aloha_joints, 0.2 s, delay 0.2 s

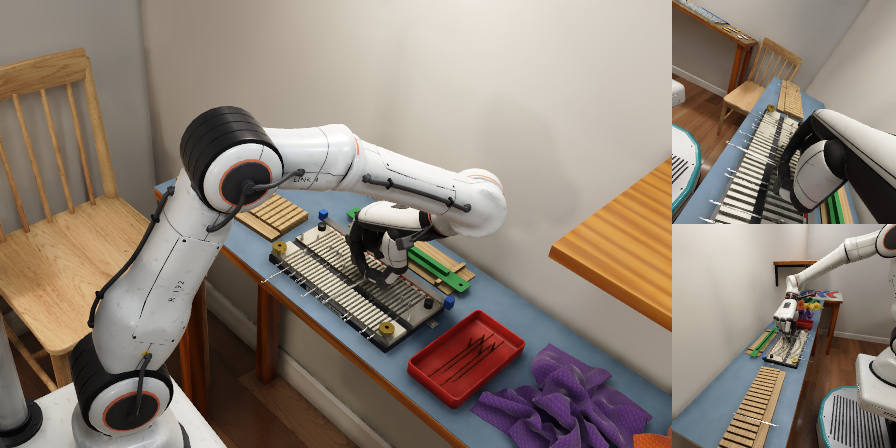R joints 14 20 98 10 97 -142, 538 25 43, -12 8 -99, 4 100 7, 0, tips 25 57 154, 26 75 156, 10 64 89, -15 60 80, -31 59 72. Torso joints 339. Base. Camera -181 -648 936, 53 57 -62, 77 -63 8
[0.242, 0.348, 1.714, 0.171, 1.698, -2.479, 0.00, 0.025, 0.057, 0.154, 0.026, 0.075, 0.156, 0.010, 0.064, 0.089, -0.015, 0.060, 0.080, -0.031, 0.059, 0.072, 0.339, 0.000, 0.000, 0.000]

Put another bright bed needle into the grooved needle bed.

[0.240, 0.357, 1.724, 0.183, 1.677, -2.481, 0.00, 0.026, 0.063, 0.152, 0.027, 0.070, 0.154, 0.010, 0.063, 0.090, -0.015, 0.060, 0.080, -0.030, 0.059, 0.072, 0.339, 0.000, 0.000, 0.000]
